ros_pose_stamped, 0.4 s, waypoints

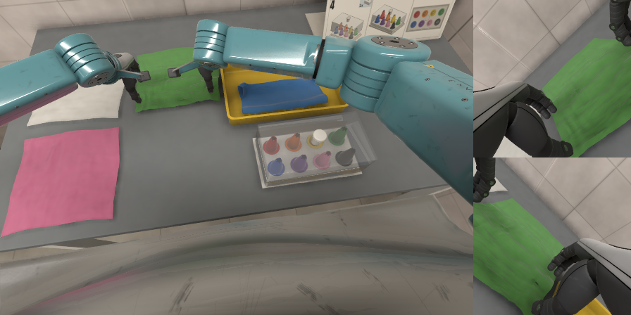R 587 1 56, 2 0 -100, 100 4 2, 55, tips 14 12 124, 21 81 125, 4 82 125. L 578 194 58, 2 0 -100, -100 -4 -2, 54, tips 15 -13 125, 22 -82 125, 4 -82 126. Base. Head -9 66. Camera 118 -9 546, 40 -6 -91, -15 -99 0
right_pose: {position: {x: 0.5867, y: 0.0007, z: 0.0555}, orientation: {x: 0.692, y: 0.722, z: 0.008, w: 0.005}}
right_gripper: {position: 0.0547}
right_thumb: {thumb_x: 0.0145, thumb_y: 0.0118, thumb_z: 0.1241}
right_index: {index_x: 0.0211, index_y: 0.0813, index_z: 0.1253}
right_middle: {middle_x: 0.0038, middle_y: 0.0815, middle_z: 0.1252}
left_pose: {position: {x: 0.5783, y: 0.1942, z: 0.0581}, orientation: {x: -0.722, y: 0.692, z: -0.005, w: 0.007}}
left_gripper: {position: 0.0540}
left_thumb: {thumb_x: 0.0152, thumb_y: -0.0126, thumb_z: 0.1248}
left_index: {index_x: 0.0216, index_y: -0.0815, index_z: 0.1255}
left_middle: {middle_x: 0.0041, middle_y: -0.0816, middle_z: 0.1256}
base: {forward: 0.0000, left: 0.0000, turn_left: 0.000}
head: {pan: -0.150, tilt: 1.149}

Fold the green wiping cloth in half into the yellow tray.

right_pose: {position: {x: 0.5902, y: 0.0011, z: 0.0407}, orientation: {x: 0.692, y: 0.721, z: 0.008, w: 0.005}}
right_gripper: {position: 0.0539}
right_thumb: {thumb_x: 0.0155, thumb_y: 0.0126, thumb_z: 0.1240}
right_index: {index_x: 0.0210, index_y: 0.0812, index_z: 0.1252}
right_middle: {middle_x: 0.0039, middle_y: 0.0819, middle_z: 0.1256}
left_pose: {position: {x: 0.5830, y: 0.1935, z: 0.0421}, orientation: {x: -0.722, y: 0.692, z: -0.006, w: 0.007}}
left_thumb: {thumb_x: 0.0154, thumb_y: -0.0126, thumb_z: 0.1248}
left_index: {index_x: 0.0217, index_y: -0.0816, index_z: 0.1257}
left_middle: {middle_x: 0.0041, middle_y: -0.0817, middle_z: 0.1256}
base: {forward: 0.0000, left: -0.0001, turn_left: 0.000}
head: {pan: -0.151, tilt: 1.149}
